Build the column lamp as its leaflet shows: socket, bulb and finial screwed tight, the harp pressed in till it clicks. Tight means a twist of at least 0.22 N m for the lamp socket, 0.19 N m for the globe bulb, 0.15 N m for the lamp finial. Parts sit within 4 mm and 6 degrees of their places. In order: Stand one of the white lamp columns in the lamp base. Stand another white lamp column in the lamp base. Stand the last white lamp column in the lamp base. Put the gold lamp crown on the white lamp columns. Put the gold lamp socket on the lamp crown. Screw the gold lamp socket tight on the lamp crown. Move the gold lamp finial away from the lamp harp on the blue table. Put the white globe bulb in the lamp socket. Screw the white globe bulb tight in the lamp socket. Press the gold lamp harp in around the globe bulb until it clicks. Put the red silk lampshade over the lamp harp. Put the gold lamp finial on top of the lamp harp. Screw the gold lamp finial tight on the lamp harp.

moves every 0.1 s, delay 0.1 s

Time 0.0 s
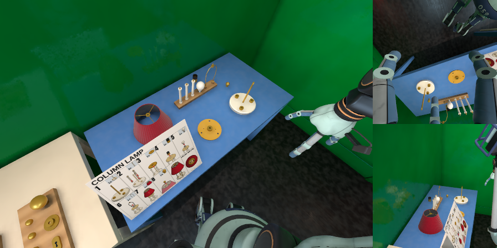C560 R597613303500600500402500521142t500418647i571541647m429541647e557505241 E513561

hold
B501499503
B504498511
B508496522
B513494533
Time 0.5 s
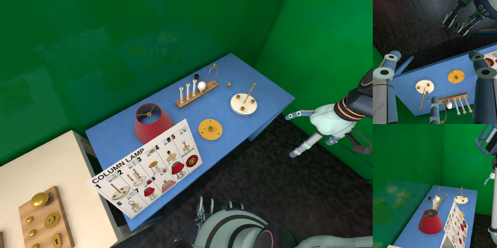C560 R597612303500600500402500521142t500418647i571541647m429541647e557505241 E513561

B517492543
B520491552
B523490560
B526488567
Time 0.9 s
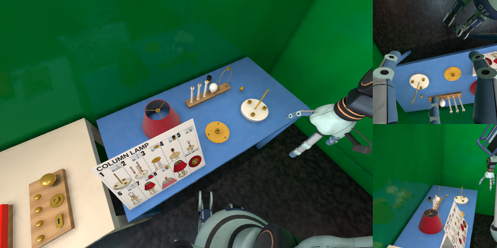C560 R597613303500600500402500521142t500418647i571541647m429541647e557505241 E513561

B529487572
B530487576
B530487577
B531487579
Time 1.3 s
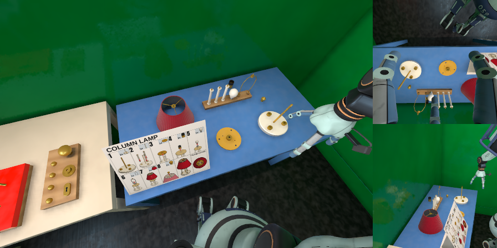C560 R596613303500600500402500521142t500418647i571541647m429541647e557505241 E513561

B531487579
B530488576
B528488571
B526489567
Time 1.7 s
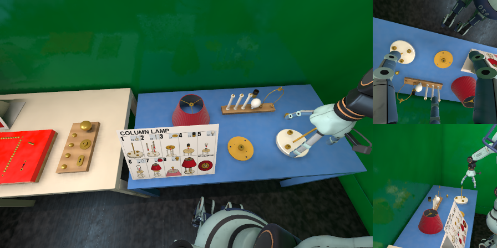C560 R596613303500600500402500521142t500418647i571541647m429541647e557505241 E513561

B523490560
B520491551
B516492542
B512494531
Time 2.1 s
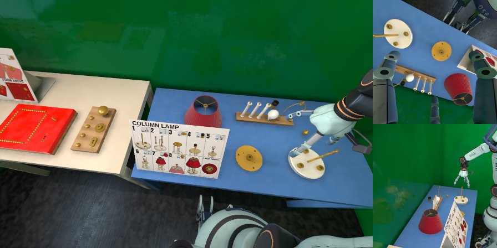C560 R596613303500600500402500521142t500418647i571541647m429541647e557505240 E513561

B508496521
B504498511
hold
hold
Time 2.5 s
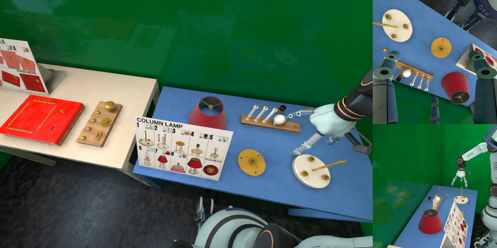C560 R597613303500600500402500521142t500418647i571541647m429541647e557505241 E513561

hold
hold
hold
E488500
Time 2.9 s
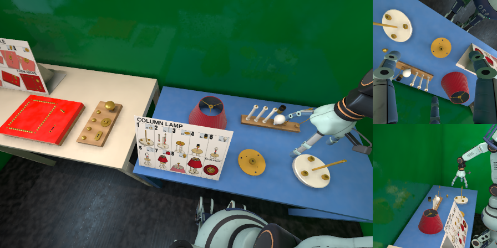C560 R597613303500600500402500521142t500418647i571541647m429541647e557505241 E513561

E462500
E430500
E405500
E398500
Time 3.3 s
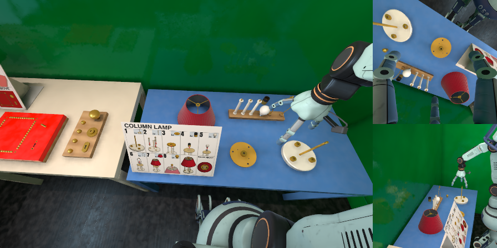C560 R578613324500600500400500498142t500418647i571541647m429541647e554505254 E500561

E412500
E444500
hold
hold
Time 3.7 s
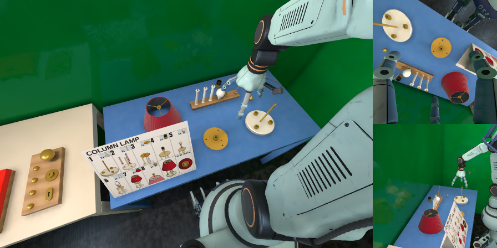C560 R547613343500600500405500468142t500418647i571541647m429541647e545505269 E482561

hold
hold
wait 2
R493507510500503500500t500505500i495497500m505497500
R485515522500508500500t500512500i490494500m510494500
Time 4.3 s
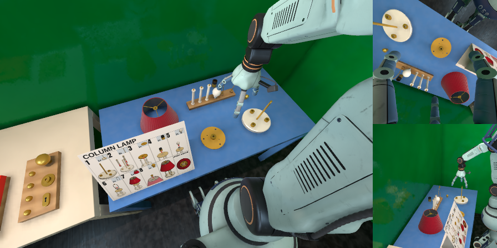C560 R546613344500600500405500468142t500418647i571541647m429541647e544505272 E482561

R478522533500514500500t500511500i490494500m510494500
R474526540500518500500t500509499i491495499m509495499
R470529544500523500500t500506500i491495500m509495500
R469531546501527500500t500505500i490495500m510495500
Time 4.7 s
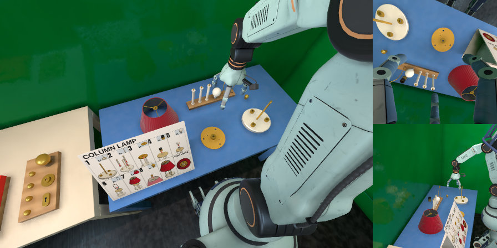C560 R536623358500600499401500490118t500432647i558533647m442533647e541512291 E482561

R469531546501529500500t500506500i490494500m510494500
R469531546501529501500t500507500i490494500m510494500
R469531546502528501500t500508500i490494500m510494500
R470530545502526500500t500508500i490494500m510494500
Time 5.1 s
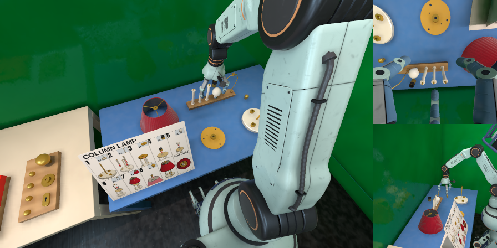C560 R522636378500600499405501532094t500440647i546526647m454526647e535526311 E482561

R471528542501522500500t500508500i490494500m510494500
R476526535501516501500t500509500i490494500m510494500
R484522524501510501500t500509500i489494500m511494500
R491519515501505500500t500511500i489494500m511494500
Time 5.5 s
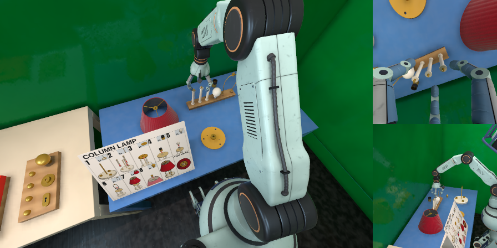C560 R510648394500600499418501558069t500451647i534519647m466519647e529541325 E482561

R496511507502502500500t500512500i490495500m510495500
Rt500512500i495497500m505497500
Rt500512500i497498500m503498500
R500500500t500503499i495497498m505497498
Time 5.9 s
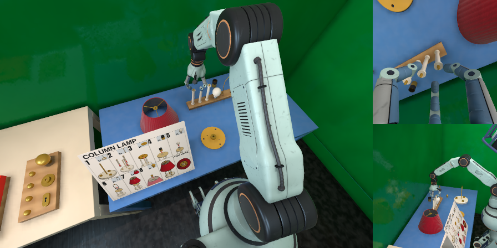C560 R508652397500600500420500560044t500465647i524514647m476514647e528543326 E482561

Rt500511496i484491493m516491493
Rt500503499i497498499m503498499
Rt500511497i491495496m509495496
Rt500500502i508505503m492505503
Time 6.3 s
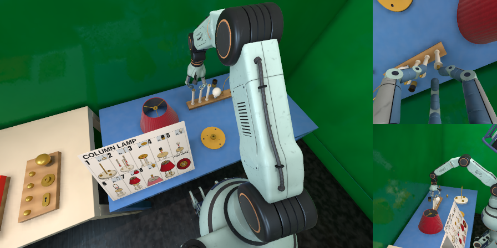C560 R508652397500600500420500560024t500474645i515509644m485509644e528543326 E482561

R499500500
R495505499
R492511498
R494517499500500501500i502501501m498501501
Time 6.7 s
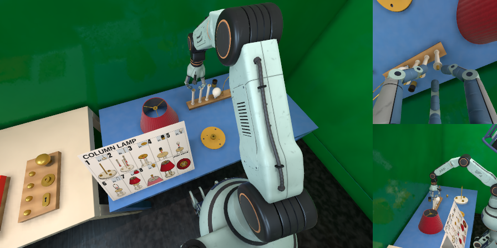C560 R507653397500600500420500560034t500475646i521513646m479513646e527544327 E482561

R498520500
R500519500
R500515499
R500508499
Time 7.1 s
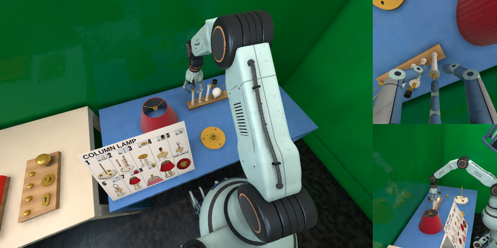C560 R506661396499600500420499560036t500474646i522513647m478513647e526548329 E482561

hold
hold
hold
Rt500511500i490494500m510494500
hold
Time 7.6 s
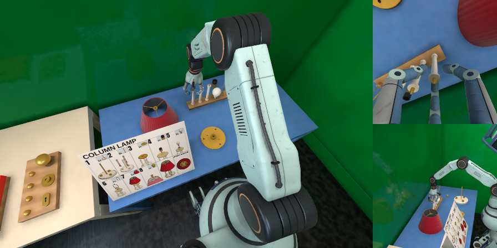C560 R506662396499600500420499560035t500475646i522513647m478513647e526549329 E482561

hold
Rt500505498i493496497m507496497
Rt500503500i497498500m503498500
Rt500505498i493496496m507496496
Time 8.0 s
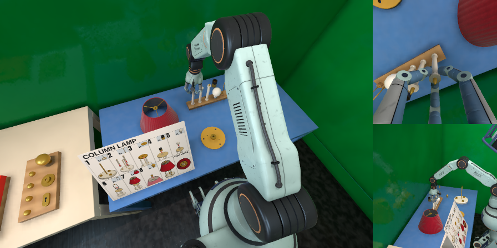C560 R506662396499600500420499560013t500486646i512507646m488507646e526549329 E482561

Rt500511495i486492492m514492492
Rt500514492i482489488m519489488
Rt500513493i484490489m517490489
Ri484491490
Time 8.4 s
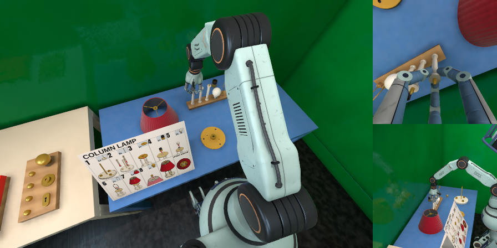C560 R506662396499600500420499560009t500487646i511506646m489507646e526549329 E482561

Rm516490490
hold
hold
R500486501
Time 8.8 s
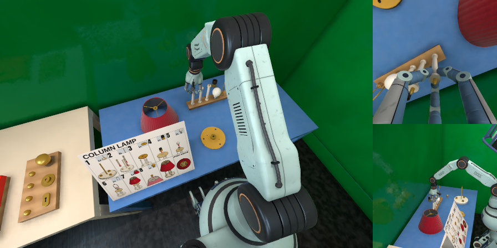C560 R506662396499600500420499560009t500487646i511506645m489506646e526549329 E482561

R502472499
R512466491500499500500
R525469482499497500500
R541478479500496500500
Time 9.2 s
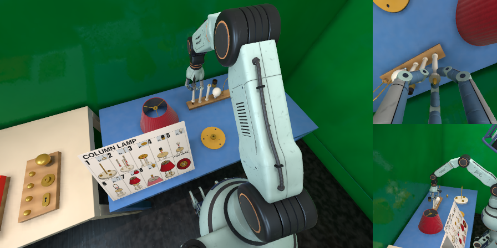C560 R510651394499600500419499559009t500487646i511506645m489506646e530539323 E482561

R553489479500494500500
R558495481499493500500
R559496485499492500500
R560496488499491499500
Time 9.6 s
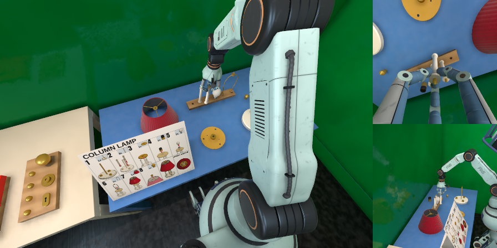C560 R532647386499600500414499551009t500487646i511506645m489506646e541530317 E482561

R561495490500491499500
R562495492500491499500
R561495493500491499500
R562496494499491499500
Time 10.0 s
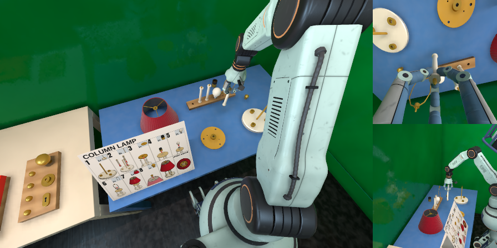C560 R559645382499600501408499539009t500487646i511506645m489506646e553527315 E482561

R562496495499492499500
R563496496500493500500
R560498496500494500500
R548510497500495499500
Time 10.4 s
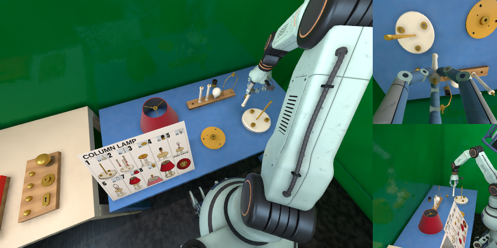C560 R586643381498600500404498528009t500487646i511506645m489506646e565530315 E482561

R534521498
R517524499500499499500
R505522500
R500513500
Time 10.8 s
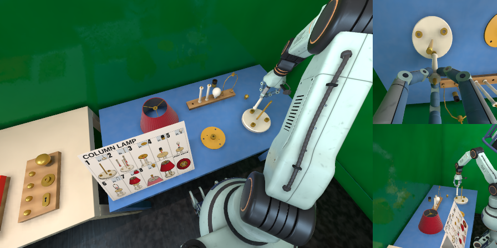C560 R599651380499600500403499524009t500487646i511506645m489506646e570535319 E482561

R499504500
hold
hold
R500500500
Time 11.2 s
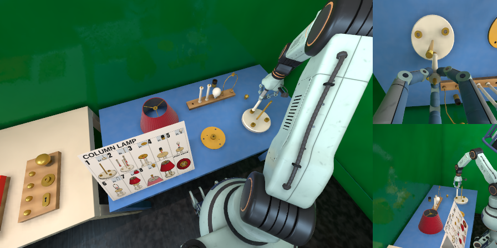C560 R599653380499600500403499524009t500487646i511506645m489506646e571536320 E482561

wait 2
R500501501
R500502503501500500500
R501504503
R501505502
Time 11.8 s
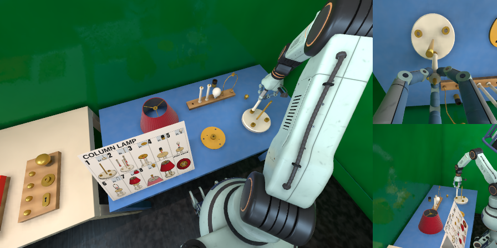C560 R599654381499600501403499524009t500487646i511506645m489506646e571537320 E482561

R500506500
R500506500
R500505500
R500505500
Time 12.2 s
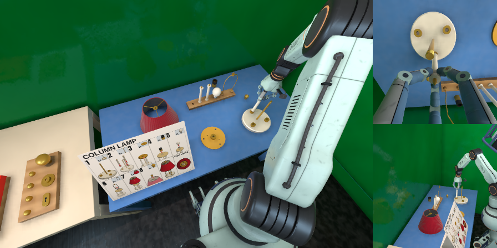C560 R599657381499600501403499524009t500487646i511506645m489506646e571538321 E482561

R500505500
R500505500
hold
R500500500
R500500500
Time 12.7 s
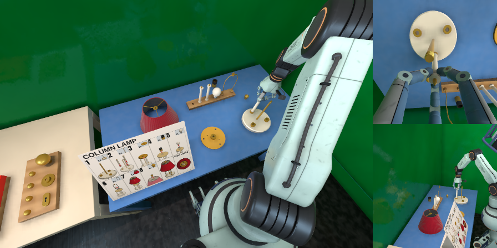C560 R599658381499600501403499524009t500487646i511506645m489506646e571539322 E482561

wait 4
R500500499t500509495i489494494m511493493
Rt500503499i497498499m503498499
R500499500t500499500i501501500m499501500
Rt500497500i503502500m497502500
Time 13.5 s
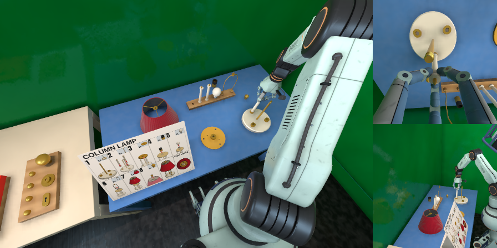C560 R599658381499600501403499524011t500486646i511507646m488507646e571538322 E482561

R500499500t500495500i505503500m495503500
Rt500488500i510506500m490506500
Rt500491500i508505500m492505500
Rt500494500
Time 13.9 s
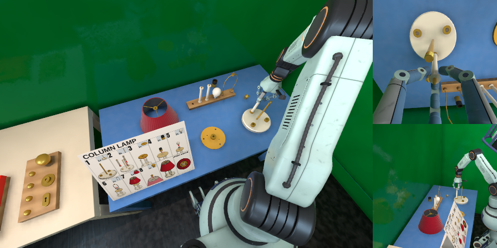C560 R599658381499600501403499524028t500477646i518511646m481511646e571538322 E482561

R500498500i502501501
R500486500t500499501i501500501
R499472501
R495459502
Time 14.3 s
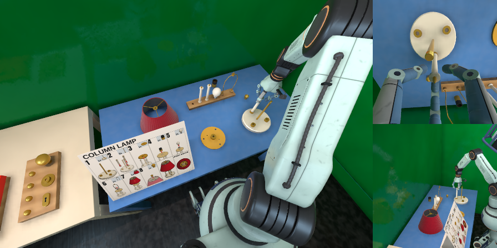C560 R599653381499600501403499524036t500474647i522513647m478513646e570535319 E482561

R487457503500501500500
R468473509500503500500m500500501
R450495514499506500500
R441505517499508500500
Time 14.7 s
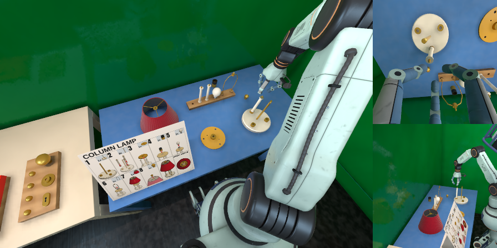C560 R589640384500600501404499527036t500474647i522513647m478513647e562530316 E482561

R439506517500509500500
R440507516500509501500
R441507515500510501500
R441507516500510501500
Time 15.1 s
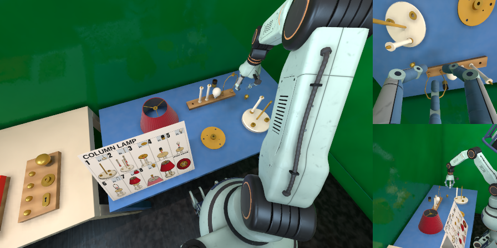C560 R563643390500600500408500540036t500474647i522513647m478513647e551532320 E482561

R441507516500510501500
R440507516500510501500
R441507516500509501500
R447507515500507501500
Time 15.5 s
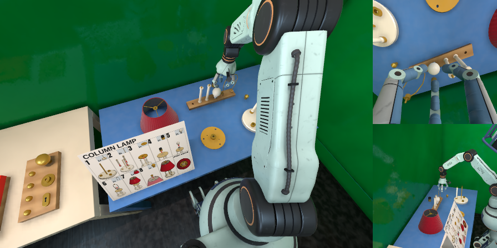C560 R536646396500600500416500554036t500474647i522513647m478513647e540538324 E482561

R455507512500505501500
R468510508501503500500
R480512505501502500500
R490508502
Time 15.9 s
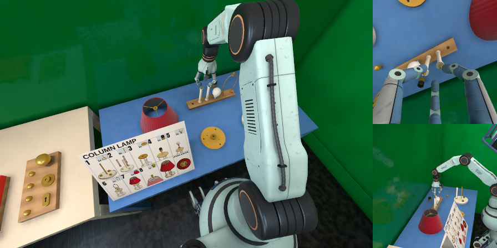C560 R519649400500600500420500559036t500474647i522513647m478513647e533544328 E482561

R498503501500500501500
hold
hold
hold
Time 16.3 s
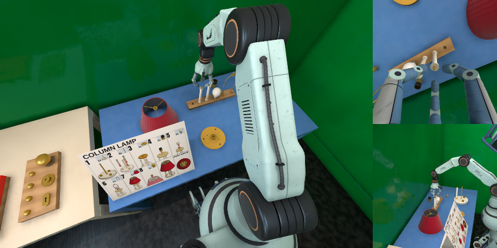C560 R517651401499600500420500560036t500474647i522513647m478513647e533544328 E482561

R500507500
R500514501
R500519501
R500521500
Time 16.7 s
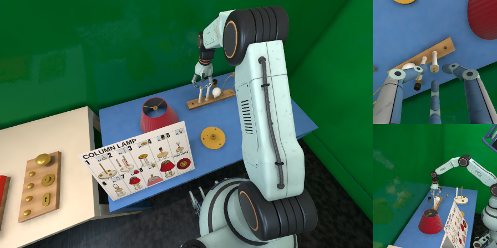C560 R517655401499600500420499560036t500474647i522513647m478513647e532547330 E482561

R500520499
R500515499500500501500
R500508500
hold
